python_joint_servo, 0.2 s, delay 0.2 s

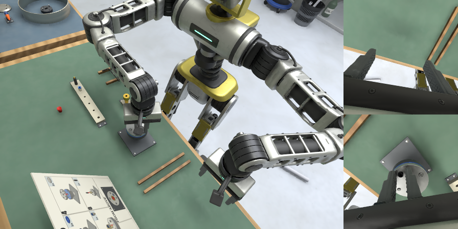R joints 87 9 -89 89 -93 91 -152, 417 34 103, 1 0 -100, 79 -61 0, 18. L joints 101 67 -93 104 -84 96 -148, 422 331 172, 0 0 -100, -10 -100 0, 90. Torso joints 430. Base. Camera 699 308 756, -50 -31 -81, -67 73 14
right.servo_j([1.517, 0.150, -1.546, 1.548, -1.629, 1.582, -2.658])
right.gripper.move(0.018)
left.servo_j([1.770, 1.170, -1.629, 1.820, -1.468, 1.672, -2.586])
left.gripper.move(0.090)
torso.move(0.430)
base.move(0.000, 0.000, 0.000)

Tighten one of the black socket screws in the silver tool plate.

right.servo_j([1.518, 0.149, -1.546, 1.547, -1.629, 1.583, -2.651])
right.gripper.move(0.000)
